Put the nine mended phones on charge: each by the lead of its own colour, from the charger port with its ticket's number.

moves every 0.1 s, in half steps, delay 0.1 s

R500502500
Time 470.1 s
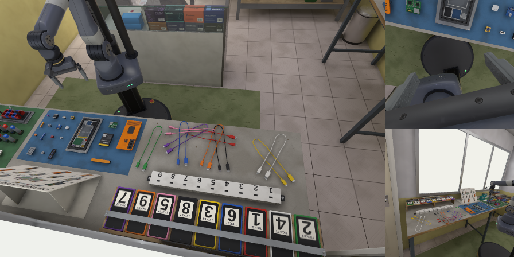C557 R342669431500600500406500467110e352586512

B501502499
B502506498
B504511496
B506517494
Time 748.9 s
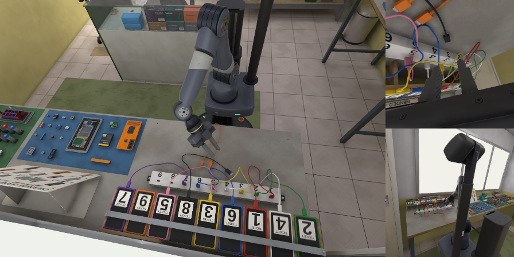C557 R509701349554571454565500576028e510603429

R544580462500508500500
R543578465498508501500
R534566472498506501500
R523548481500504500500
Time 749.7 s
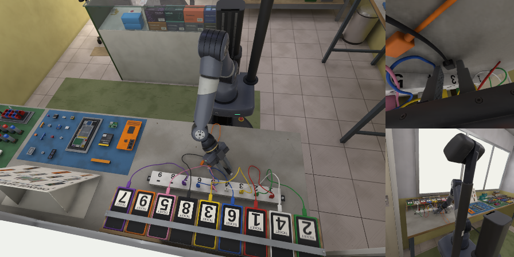C557 R522725337550571451570500571024e509612409

hold
hold
R500504503500500500476
hold
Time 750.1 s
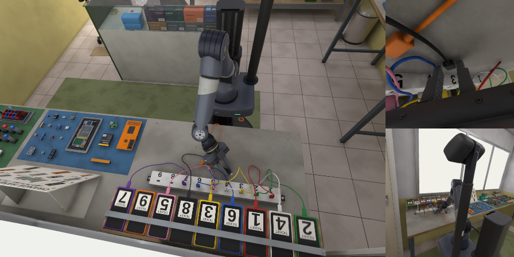C557 R522725337550571450570500571024e509612409

hold
hold
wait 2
R501496504501498502500
R501486504501496504500
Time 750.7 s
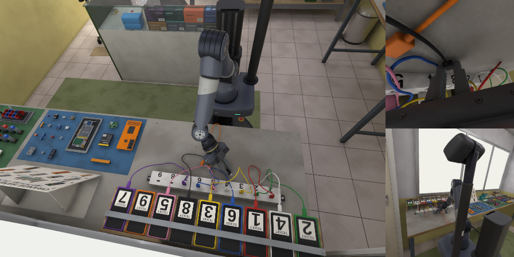C557 R522725337550571450570501571015e509612409

R496466508498490510500
R490446516494484518500
R480424526490478526500
R471410534488472530500
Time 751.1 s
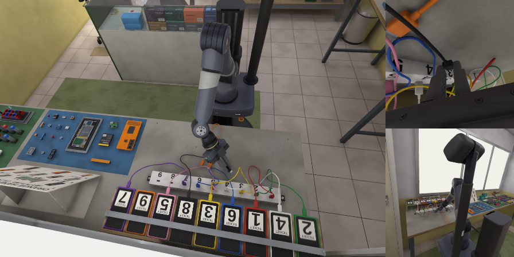C557 R521718339548574452565507576015e512608416

R460402540488466536500
R453396544487460541500
R445400540485456548500
R435406535483452552500
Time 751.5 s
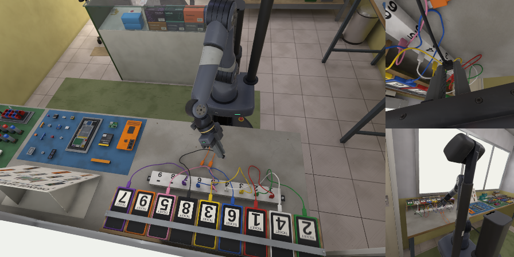C557 R513697347539581455539529587015e518599436

R425420522483448555500
R421436508480446558500
R417456490480444558500
R417478475480446555500
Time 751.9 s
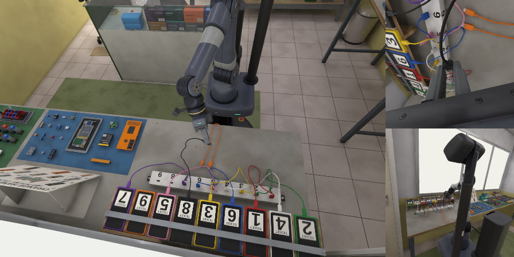C557 R497678352521587455488548587015e522597448

R414502454479448553500
R415520443478450552500
R417528439481452552500
R417530436482454554500
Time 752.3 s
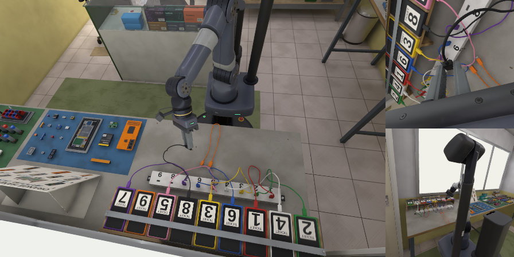C557 R479677343506585447438544565015e517598442

R421532438483456552500
R428536443484460550500
R442544454487468544500
R457554466491474536500
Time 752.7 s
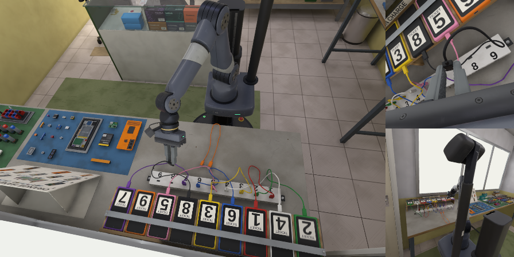C557 R462683330494578437408521535015e509602431

R478568482493482523500
R495578494496488514500
R503580500498492510500
R505574503498494507500
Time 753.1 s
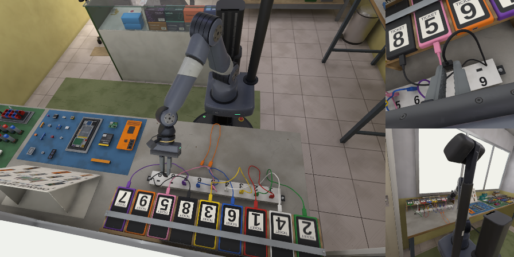C557 R457697325489573432402503519015e503607423

R507562505498496504500
R505548503
R504532502
R504518502498500501500
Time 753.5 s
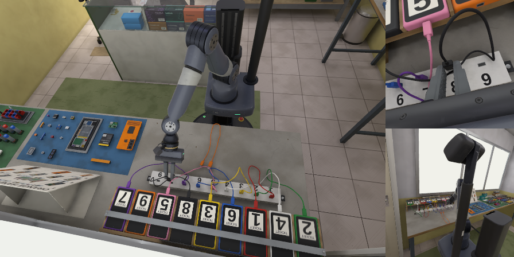C557 R458711326489572431401500516015e499611417

hold
hold
hold
R500492503
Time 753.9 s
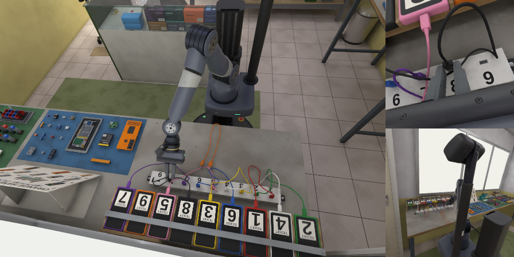C557 R458713326488571431401500516015e499612416

R501480504500502497500
R502458506501506494500
R501440507499508493500
R505428512498512488500
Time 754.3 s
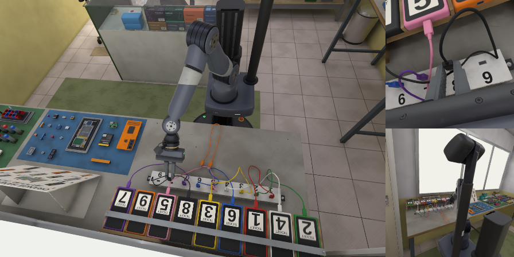C557 R458708326488572431402502518015e501609419

R507422518497520484500
R512434524495528481500
R518452532493536475500
R523470538492544471500
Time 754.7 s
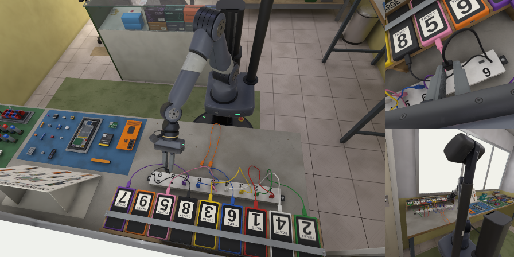C557 R460692330486571431406513532015e507603428

R527484543492548471500
R527492543492546471500
R524492539490544472500
R521494535488542473500
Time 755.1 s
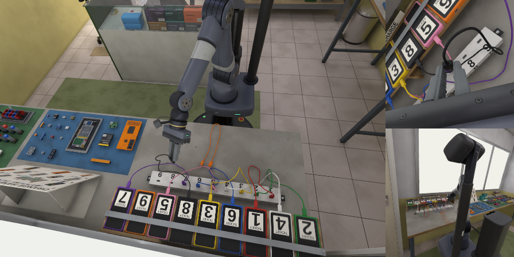C557 R465687338478571433427534559015e515599438

R516500526487540475500
R504510507488538476500
R487518487488536479500
R472530466488536482500
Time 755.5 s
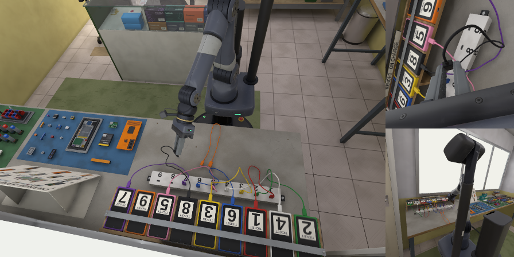C557 R468687343471569434455551573015e519598443

R464538452489532483500
R464540449491522486500
R467536457495510494500
R476530471501498504500
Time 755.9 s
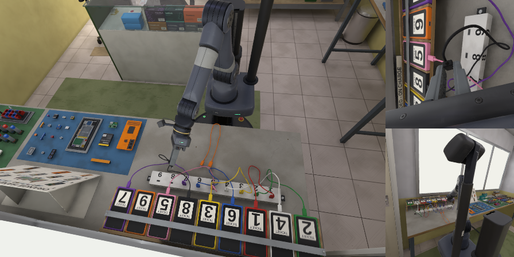C557 R462694334465569436478560577015e513601431

R485528479506486511500
R490528485509478514500
R491526486510476515500
R493524488510474518500
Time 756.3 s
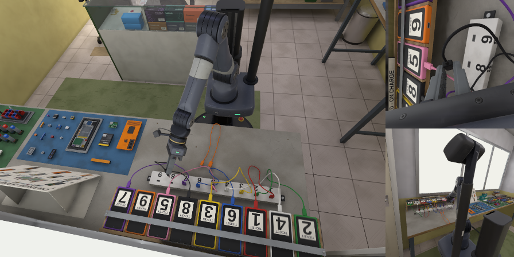C557 R458700328466569436468556576015e508605423

R494526489510472518500
R495522491510472518500
R495520494511470520500
R497518497511466520500
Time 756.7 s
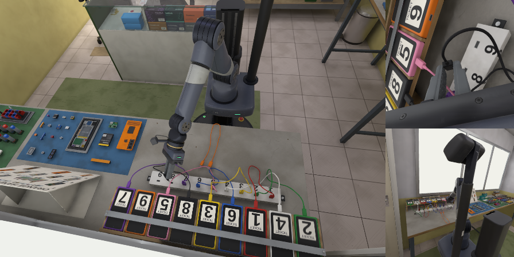C557 R456705325470569434447545572015e505608419

R502518499509464521500
R504514502509462524500
R507516505510460525500
R505516506510458525500
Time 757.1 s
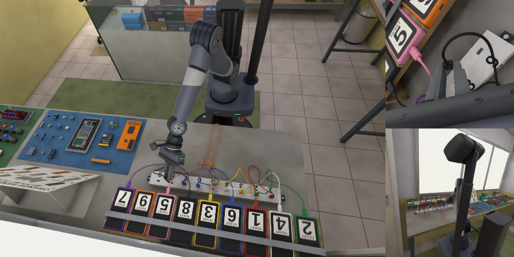C557 R457708325477570433424530557015e503610417

R507516505510454528500
R505514503507456528500
R504514505505462525500
R503510503504472517500
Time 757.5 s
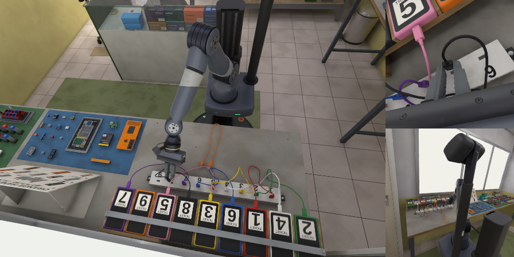C557 R458711325485571432405510531015e500611416

R503508503503480513500
hold
hold
R501502502500500500500
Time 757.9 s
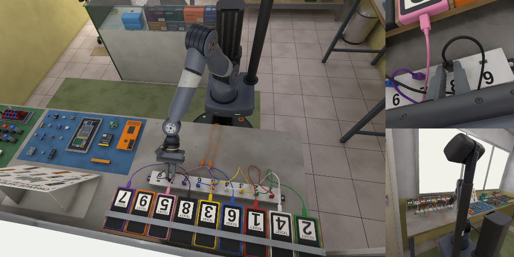C557 R458713326489571431401500516015e499612416

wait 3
R501504502
R501508502
R501510502
R501510502
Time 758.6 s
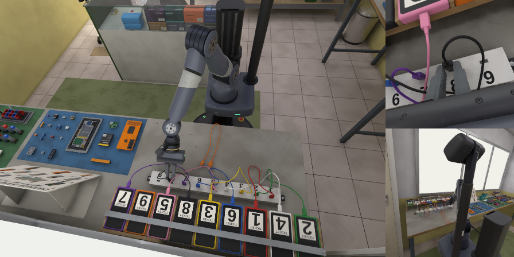C557 R458714326489571431401500516015e499612416

R501510502
R500512500
R500518500
R499524498
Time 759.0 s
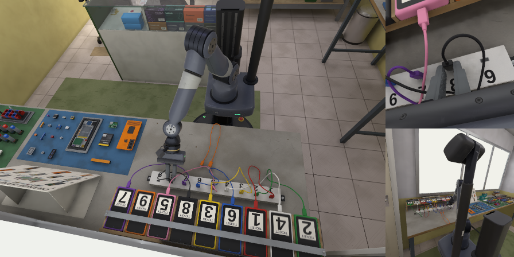C557 R458715326489571431401500516015e498613415

R499528498
R497528497
hold
R499522498
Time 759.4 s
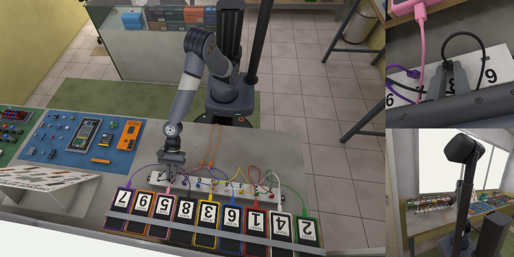C557 R458717326489570430401500516015e497614414

hold
hold
R500512500
R500504503
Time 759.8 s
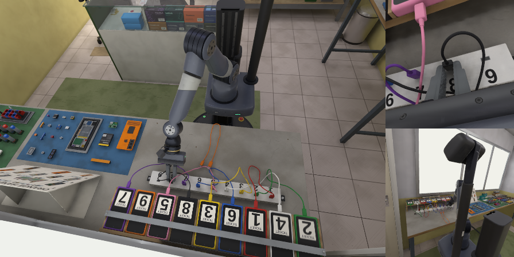C557 R458717326488570430401500516015e497614413

R500500503
hold
hold
hold
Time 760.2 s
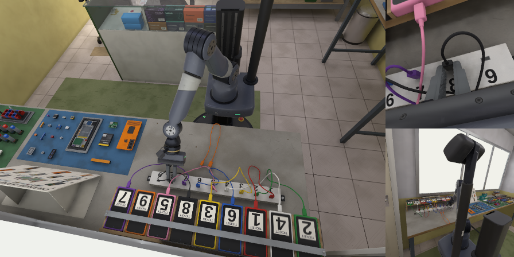C557 R458717326489571431401500516015e498613414

R500502503500500500513
hold
hold
hold
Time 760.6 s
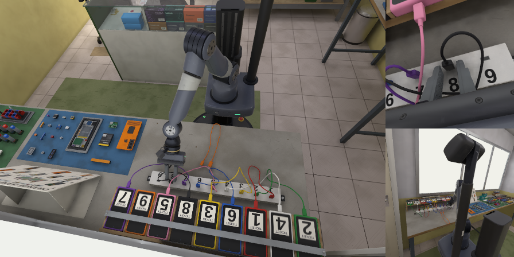C557 R458717326489572431401500516028e497613414

hold
R501498504
R502492509503500500500
R502486519506500501500
R505478525509500498500
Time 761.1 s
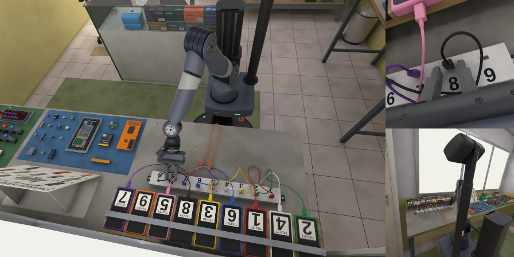C557 R458716327489572432401500516028e498613415

R505468532512500498500
R508460538516500497500
R506452539517500496500
R506444536520500496500
